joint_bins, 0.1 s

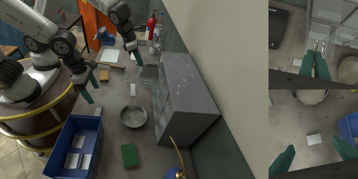R joints 3 4 3 128 -17 35 12, 498 -183 166, 24 0 -97, 0 -100 0, 90. L joints -12 29 11 86 -31 46 37, 722 11 238, 44 0 -90, 1 -100 0, 8. Camera 678 -599 642, 3 70 -71, 100 3 8

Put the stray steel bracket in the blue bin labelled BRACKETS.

127 135 125 134 120 114 135 209 128 132 128 122 128 130 126 0
